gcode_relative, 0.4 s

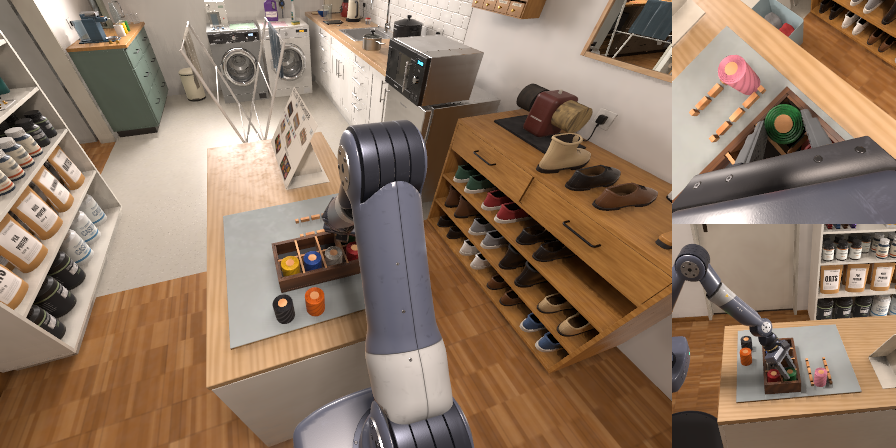R 610 -87 92, 47 -27 -84, -50 -87 0, 50. Base. Camera 20 130 749, 68 -21 -70, -29 -96 0

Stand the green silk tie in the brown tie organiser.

G91 G1 X-0.6 Y-0.4 Z-3.0 A0.0 B0.0 C0.0 S66.0
